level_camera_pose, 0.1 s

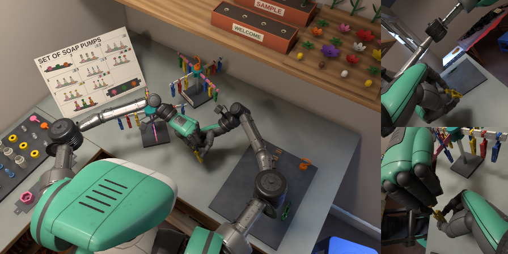R 30 1040 613, -33 50 -80, -71 43 56, 4, tips 16 34 124, 16 60 125, 7 45 63, -10 43 56, -22 41 51. L 7 995 617, 38 90 -22, -72 44 54, 0, tips 15 -35 124, 16 -57 126, 6 -44 67, -10 -41 59, -21 -39 53. Base. Camera 1181, 0 82 58, 100 0 0
R508760403467550420429543556004t500500500i500500500m500500500r500500500l500500500 L502749404538590478428544554000t500500500i500500500m500500500r500500500l500500500 B500500500

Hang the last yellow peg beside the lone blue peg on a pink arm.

R508760403467550420429543556006t500498500i500501500m500499500l501500500 Lt501489497i502511496m500500498r500499498l501499499
